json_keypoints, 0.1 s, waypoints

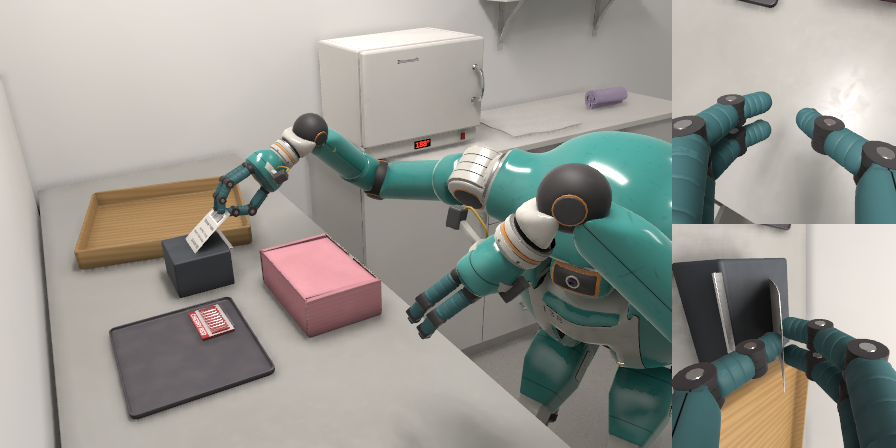R 438 -596 138, 82 -26 -50, 47 -19 86, 0, tips 0 -9 144, 12 6 145, -12 5 146. L 551 -34 167, 17 -61 -77, -97 2 -23, 17, tips 0 18 145, 12 -17 147, -12 -17 146. Base. Camera 1096 326 598, -66 -63 -42, -67 74 -5
{"right": {"points": [339.5, -564.0, 198.0, 433.6, -593.6, 129.0, 443.0, -597.4, 146.2], "thumb": [0.0, -8.5, 143.9], "index": [11.5, 5.5, 145.4], "middle": [-11.5, 5.1, 145.8]}, "left": {"points": [530.7, 38.6, 260.4, 533.1, -34.1, 163.1, 569.6, -34.8, 171.7], "thumb": [0.0, 17.6, 145.2], "index": [11.5, -16.9, 146.8], "middle": [-11.5, -17.0, 146.2]}, "base": [0.0, 0.0, 0.000]}

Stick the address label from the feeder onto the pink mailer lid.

{"right": {"points": [356.4, -527.1, 231.7, 450.1, -555.5, 161.6, 459.8, -559.5, 179.3], "thumb": [0.0, -4.0, 141.6], "index": [11.5, 2.0, 144.0], "middle": [-11.5, 0.1, 143.8]}, "left": {"points": [531.6, 51.4, 260.3, 532.8, -21.6, 163.2, 569.6, -22.5, 171.6], "thumb": [0.0, 18.1, 144.5], "index": [11.5, -16.9, 146.2], "middle": [-11.5, -17.3, 146.3]}, "base": [0.1, -0.5, 0.001]}
